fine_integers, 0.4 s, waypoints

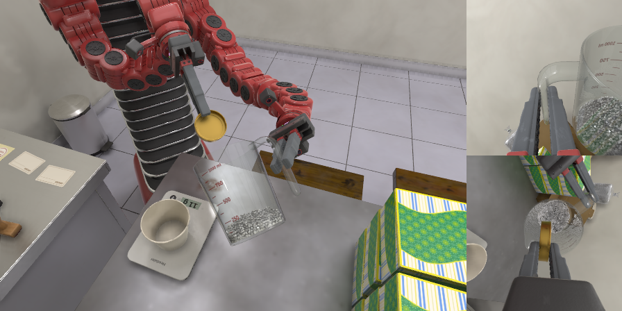R 690 27 357, 84 1 -54, 54 1 84, 13. L 866 93 359, 71 -62 35, -32 -72 -62, 9. Camera 1099 -82 695, -62 25 -74, 41 91 -4
69047,2693,35708,16009,16290,8928,1288,86583,9283,35883,-13507,11854,-25762,912

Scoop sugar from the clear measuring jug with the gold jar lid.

69034,2698,35716,16002,16285,8935,0,86465,9269,36277,-13218,11779,-25921,0
